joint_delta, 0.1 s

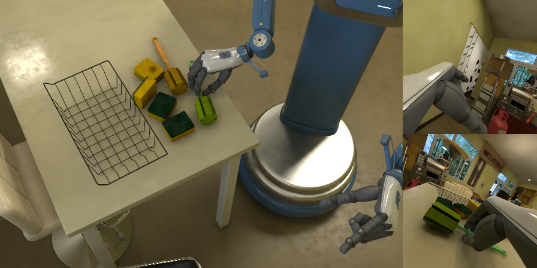R joints -51 13 -5 124 -67 -64 110, 282 -454 32, 36 -35 -86, 35 -81 47, 16, tips 21 46 176, 30 80 178, 6 87 178, -18 84 173, -40 85 155. L joints 9 18 -22 110 11 -24 67, 774 47 322, 52 -77 -37, -84 -37 -40, 97, tips 21 16 175, 22 -143 178, 9 -62 106, -14 -57 94, -30 -56 85. Torso joints 663. Camera 1285 -178 1519, -48 -13 -87, -28 96 1

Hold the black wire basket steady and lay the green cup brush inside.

R500500500500500500501494t500504500i500494500m500500500r500501500l501495500 L500500500500500500500501t500500500i500495498m500501500r500500500l500500500
